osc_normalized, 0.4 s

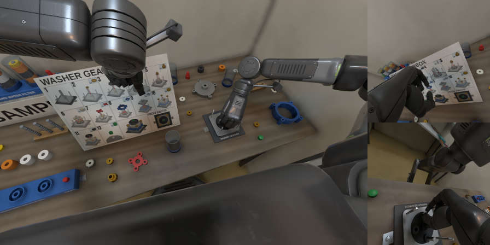R 306 -266 63, 1 3 -100, -84 54 0, 0, tips 15 36 124, 16 58 126, 6 44 70, -10 40 62, -21 39 56. L 379 58 263, 0 -1 -100, -91 -42 0, 6, tips 17 -32 106, 18 -62 108, 6 -44 75, -10 -40 66, -22 -39 59. Base. Head -12 59. Camera 70 -16 568, 48 -11 -87, -21 -98 0

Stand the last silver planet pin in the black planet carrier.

[-0.001, -0.002, 0.300, 0.000, 0.000, 0.000, 0.87, -0.001, -0.022, 0.000, -0.006, 0.012, -0.001, 0.001, 0.001, 0.008, 0.001, -0.001, 0.009, -0.002, 0.000, 0.013, 0.000, 0.000, 0.000, 0.000, 0.000, 0.000, 0.88, 0.000, 0.000, 0.000, 0.000, 0.000, 0.000, 0.000, 0.000, 0.000, 0.000, 0.000, 0.000, 0.000, 0.000, 0.000, 0.000, 0.000, 0.000, 0.000, 0.000]
